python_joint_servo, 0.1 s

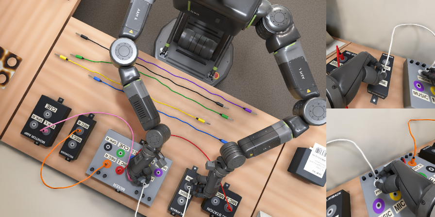R joints 99 -3 -100 51 -141 57 -43, 761 74 68, 53 49 -70, 70 -71 3, 0, tips 17 35 124, 20 56 125, 7 45 63, -10 43 56, -22 41 51. L joints 96 52 -92 90 46 -40 109, 697 243 71, 42 -56 -72, -82 -57 -3, 0, tips 17 -37 123, 17 -58 125, 7 -45 63, -10 -43 56, -22 -42 51. Torso joints 174. Base. Camera 584 55 1150, -10 -4 -99, -45 89 1
right.servo_j([1.723, -0.054, -1.746, 0.888, -2.465, 0.995, -0.755])
right.gripper.move(0.000)
right.move_thumb(0.017, 0.035, 0.124)
right.move_index(0.020, 0.056, 0.125)
right.move_middle(0.007, 0.045, 0.063)
right.move_ring(-0.010, 0.043, 0.056)
right.move_little(-0.022, 0.041, 0.051)
left.servo_j([1.673, 0.911, -1.610, 1.572, 0.800, -0.701, 1.909])
left.gripper.move(0.000)
left.move_thumb(0.017, -0.037, 0.123)
left.move_index(0.017, -0.058, 0.125)
left.move_middle(0.007, -0.045, 0.063)
left.move_ring(-0.010, -0.043, 0.056)
left.move_little(-0.022, -0.042, 0.051)
torso.move(0.174)
base.move(0.000, 0.000, 0.000)

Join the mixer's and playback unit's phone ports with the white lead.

right.servo_j([1.704, -0.075, -1.753, 0.848, -2.466, 0.975, -0.761])
right.move_thumb(0.018, 0.060, 0.114)
right.move_index(0.021, 0.031, 0.113)
right.move_middle(0.007, 0.045, 0.064)
right.move_little(-0.021, 0.041, 0.051)
left.servo_j([1.653, 0.897, -1.614, 1.555, 0.789, -0.693, 1.914])
left.move_thumb(0.018, -0.064, 0.111)
left.move_index(0.021, -0.030, 0.111)
left.move_ring(-0.011, -0.043, 0.056)
left.move_little(-0.021, -0.042, 0.051)
torso.move(0.173)
